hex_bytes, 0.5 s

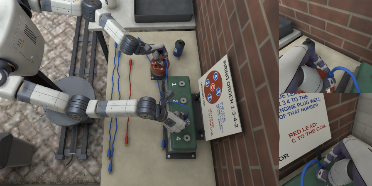R 178 860 208, 54 76 36, 58 -2 -82, 1, tips 19 35 124, 16 56 125, 6 45 63, -10 43 56, -22 41 51. L 101 870 509, 49 77 -40, -64 1 -77, 5, tips 19 -31 124, 17 -55 124, 7 -46 62, -10 -43 56, -22 -42 51. Base. Camera 1031, -3 93 36, 100 3 0

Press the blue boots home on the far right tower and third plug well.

800800800800800800FFF80080080080080080080080080080080080080080080082F7EC7D6800800800FFF81D7B77C280D8387C8800800800800800800800800800800800800
